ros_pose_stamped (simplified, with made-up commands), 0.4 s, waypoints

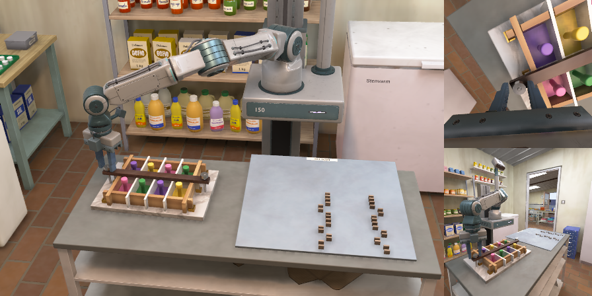R 532 -506 83, 0 0 -100, 37 93 0, 34. Base. Camera 1835 70 1009, -83 -14 -54, -15 99 -3
pose: {position: {x: 0.5318, y: -0.5062, z: 0.0826}, orientation: {x: 0.189, y: 0.982, z: 0.001, w: 0.001}}
gripper: {position: 0.0337}
base: {forward: 0.0000, left: 0.0000, turn_left: 0.000}

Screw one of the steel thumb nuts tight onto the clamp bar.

pose: {position: {x: 0.5317, y: -0.5055, z: 0.0880}, orientation: {x: 0.101, y: 0.995, z: 0.001, w: 0.001}}
